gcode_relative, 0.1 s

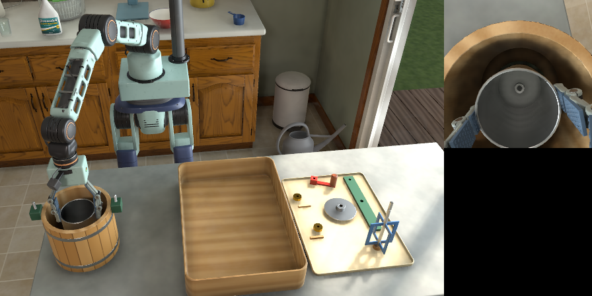R 674 -198 146, 10 0 -99, 1 -100 0, 99. Base. Camera 1632 99 1092, -79 10 -61, 12 99 0

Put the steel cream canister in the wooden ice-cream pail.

G91 G1 X0.0 Y0.0 Z0.0 A0.0 B0.0 C0.0 S112.0
